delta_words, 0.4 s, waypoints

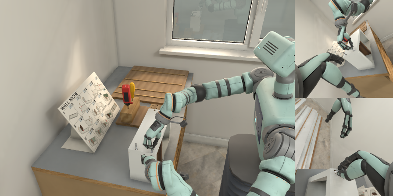R 7 696 748, -7 100 4, -82 -3 -58, 1, tips 13 32 104, 20 44 105, 5 47 105. L -3 678 592, -9 97 24, 34 26 -90, 81, tips 12 10 103, 20 -89 104, 5 -90 106. Base. Camera 912, -1 52 85, 100 2 0

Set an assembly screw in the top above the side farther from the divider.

R near 1 open 18t500492500i500512500m500508500 L right 1t500500500i500500500m500501500 B501500500
